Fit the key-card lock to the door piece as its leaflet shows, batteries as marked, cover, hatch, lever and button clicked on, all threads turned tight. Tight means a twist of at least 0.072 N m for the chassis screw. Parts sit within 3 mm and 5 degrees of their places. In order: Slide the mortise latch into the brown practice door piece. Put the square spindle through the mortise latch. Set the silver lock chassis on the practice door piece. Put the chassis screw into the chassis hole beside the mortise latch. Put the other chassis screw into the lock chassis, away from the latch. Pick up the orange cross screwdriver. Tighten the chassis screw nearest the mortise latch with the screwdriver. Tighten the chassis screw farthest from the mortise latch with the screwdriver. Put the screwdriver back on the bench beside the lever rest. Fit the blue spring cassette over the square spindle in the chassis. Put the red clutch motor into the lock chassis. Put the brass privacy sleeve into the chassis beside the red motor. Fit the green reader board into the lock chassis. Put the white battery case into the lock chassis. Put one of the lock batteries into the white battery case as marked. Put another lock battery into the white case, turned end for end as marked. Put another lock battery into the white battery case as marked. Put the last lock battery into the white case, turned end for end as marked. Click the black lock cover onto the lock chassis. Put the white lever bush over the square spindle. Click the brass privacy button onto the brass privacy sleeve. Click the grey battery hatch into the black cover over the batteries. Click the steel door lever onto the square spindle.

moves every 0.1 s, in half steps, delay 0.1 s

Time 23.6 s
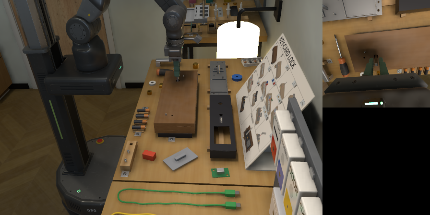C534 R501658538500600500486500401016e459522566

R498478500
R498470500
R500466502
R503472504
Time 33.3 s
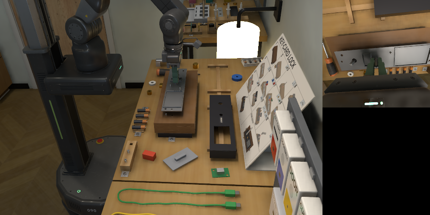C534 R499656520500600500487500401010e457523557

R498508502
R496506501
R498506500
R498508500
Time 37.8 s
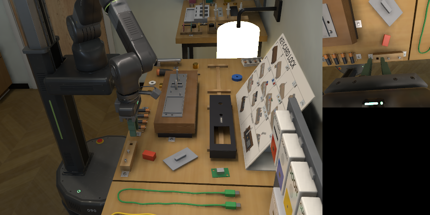C534 R460664452500600501487501401025e444538514

R481504469
R492502487
hold
R500498502
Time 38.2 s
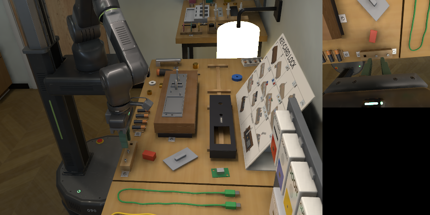C534 R456666443500600500487500401025e442542508

hold
hold
R500508502
R500518502
R500530502
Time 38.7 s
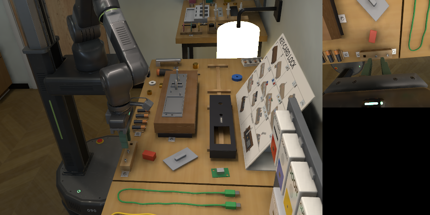C534 R456666443500600500487500401025e442543508

R501536504
R501530504
R498516502
R498506500
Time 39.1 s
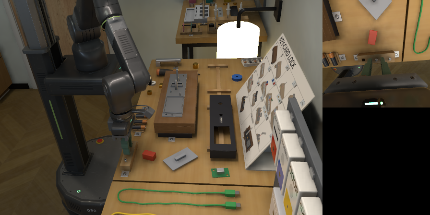C534 R456673443500600500487500401025e443546506

hold
hold
R498498502500500498482
hold
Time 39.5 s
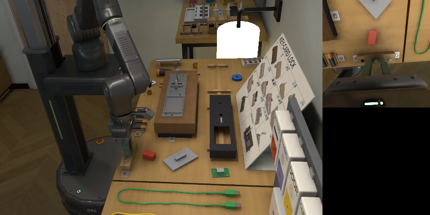C534 R456674443500600500487500401025e444547505

hold
R500498502
hold
hold
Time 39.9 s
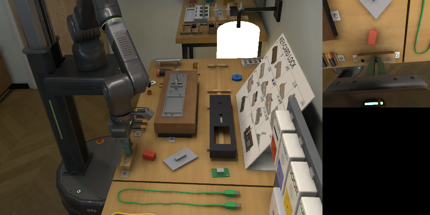C534 R456674443500600500487500401008e443547505

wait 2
R498492502
R499486504
R502472510
R507462519
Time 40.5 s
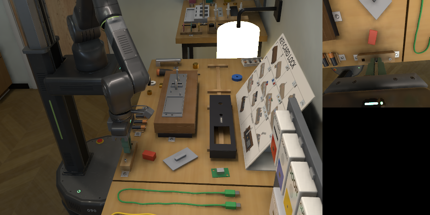C534 R456673444500600500487500401008e443546506

R518456546
R528458570
R540462595
R547466610
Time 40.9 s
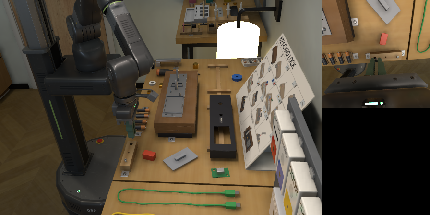C534 R461664454500600500487500401008e443538514

R550468617
R548470618
R548470618
R550470617
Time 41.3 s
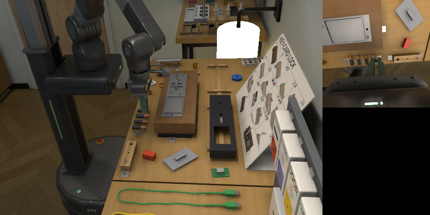C534 R470658476500600500487500401008e447528531

R550470617
R550470617
R550470617
R550470617
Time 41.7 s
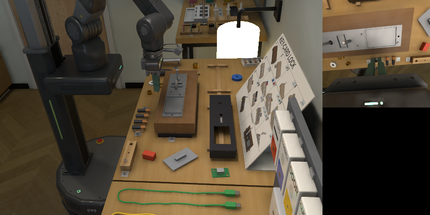C534 R481652500500600499487499401008e447521548

R550470617
R550472617
R550482615
R547498612
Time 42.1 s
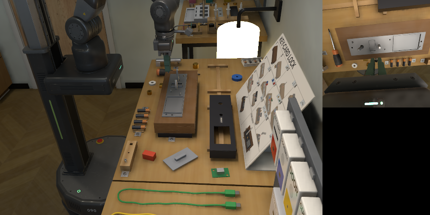C534 R492646525500600499487499401008e446516563

R540526597
R533550576
R522564547
R512564526
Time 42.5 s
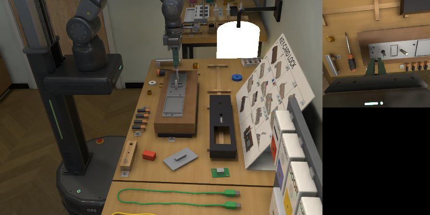C534 R502652547500600499487499401008e452517571

R504546512
R501524504
R498508500
R498502498
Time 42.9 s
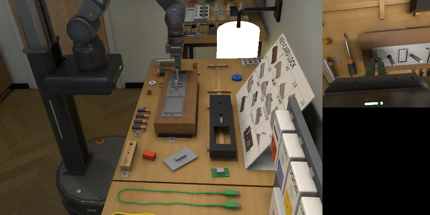C534 R503660549500600500487500401008e461522572

hold
hold
hold
R498502500498500500500
R498504500
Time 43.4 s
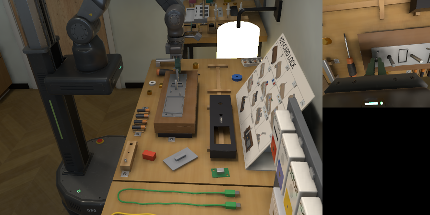C534 R503661549500600500487500401008e461522572

R498508500498500500500
R498508500
R498508500
R498508500
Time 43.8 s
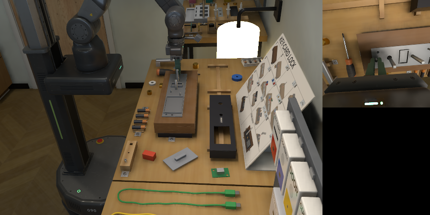C534 R503662549500600499487499401008e462523572

hold
hold
hold
R498498500500500498508
hold
